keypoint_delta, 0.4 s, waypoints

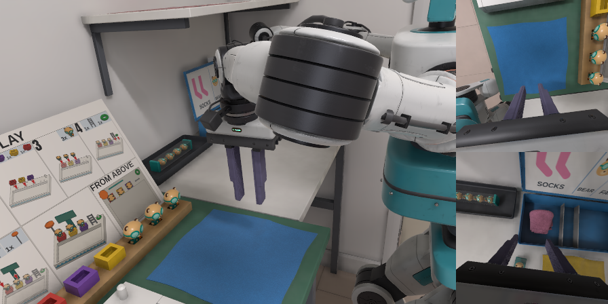R 19 348 1161, -29 94 16, 48 0 88, 74. L 16 353 594, 4 100 8, -90 0 45, 33. Base. Camera 459, -3 40 92, 100 8 0

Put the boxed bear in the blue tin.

R568520428487495506499495510 L500500500500500500500500500
